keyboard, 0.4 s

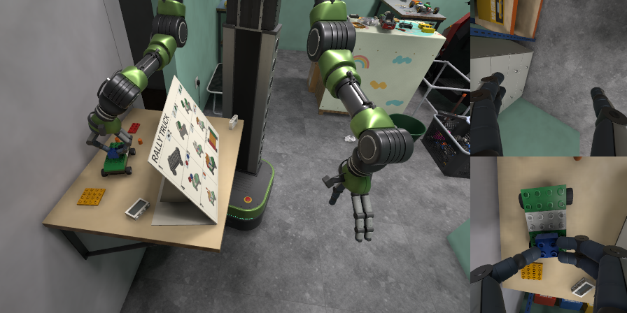R -384 583 624, -5 100 -1, 99 5 16, 21, tips 0 -19 128, 12 19 131, -12 19 130. L 315 556 372, 5 94 -34, -13 34 93, 126, tips 0 75 145, 12 -74 147, -12 -74 147. Base. Camera 662, 3 69 73, 100 -4 0

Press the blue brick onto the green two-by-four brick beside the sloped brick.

R> f5 i1 l1 x15
